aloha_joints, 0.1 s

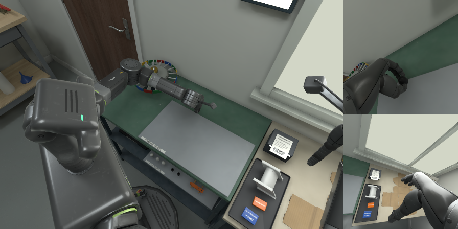R joints 120 45 -71 78 -98 103 -148, 502 -288 540, 0 0 -100, 100 0 0, 96, tips 15 -12 123, 21 106 124, 4 106 125, -13 107 122, -28 104 102. L joints 76 39 -91 94 40 -85 99, 547 228 82, 0 1 -100, -79 -61 0, 19, tips 15 -30 124, 23 -65 125, 6 -64 125, -10 -41 57, -22 -42 51. Torso joints 340. Base. Camera 101 -289 943, 29 52 -80, 87 -50 -1
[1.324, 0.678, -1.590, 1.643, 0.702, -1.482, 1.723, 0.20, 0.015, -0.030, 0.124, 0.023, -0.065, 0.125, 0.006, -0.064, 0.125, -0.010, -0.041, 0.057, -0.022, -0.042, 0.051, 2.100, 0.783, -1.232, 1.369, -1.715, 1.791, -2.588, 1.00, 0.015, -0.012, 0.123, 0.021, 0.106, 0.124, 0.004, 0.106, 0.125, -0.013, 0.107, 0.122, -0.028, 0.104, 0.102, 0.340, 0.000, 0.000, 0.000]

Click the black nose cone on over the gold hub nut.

[1.398, 0.802, -1.548, 1.732, 0.775, -1.514, 1.636, 0.05, 0.018, -0.057, 0.113, 0.021, -0.049, 0.120, 0.005, -0.051, 0.119, -0.010, -0.042, 0.056, -0.021, -0.042, 0.051, 2.101, 0.782, -1.232, 1.369, -1.715, 1.792, -2.587, 1.00, 0.015, -0.012, 0.123, 0.021, 0.106, 0.124, 0.004, 0.106, 0.125, -0.013, 0.107, 0.122, -0.028, 0.104, 0.102, 0.340, 0.000, 0.000, 0.000]
